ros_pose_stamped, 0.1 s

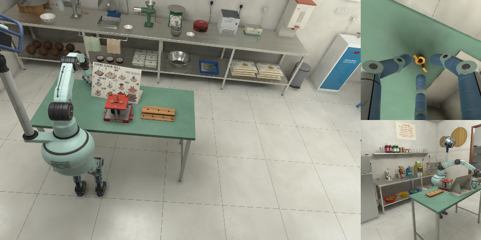R 640 17 36, -1 -9 -100, -19 -98 9, 36, tips 0 -26 147, 23 13 147, -22 13 147. Base. Camera -1085 -600 1437, 68 -11 -73, -4 -99 11
pose: {position: {x: 0.6398, y: 0.0174, z: 0.0358}, orientation: {x: 0.995, y: -0.095, z: -0.002, w: 0.043}}
gripper: {position: 0.0357}
thumb: {thumb_x: 0.0000, thumb_y: -0.0260, thumb_z: 0.1467}
index: {index_x: 0.0226, index_y: 0.0126, index_z: 0.1468}
middle: {middle_x: -0.0223, middle_y: 0.0127, middle_z: 0.1466}
base: {forward: 0.0000, left: 0.0000, turn_left: 0.000}

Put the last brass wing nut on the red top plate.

pose: {position: {x: 0.6398, y: 0.0175, z: 0.0199}, orientation: {x: 0.995, y: -0.094, z: -0.002, w: 0.043}}
gripper: {position: 0.0261}
thumb: {thumb_x: 0.0000, thumb_y: -0.0210, thumb_z: 0.1467}
index: {index_x: 0.0176, index_y: 0.0106, index_z: 0.1468}
middle: {middle_x: -0.0183, middle_y: 0.0107, middle_z: 0.1466}
base: {forward: 0.0001, left: 0.0000, turn_left: 0.000}
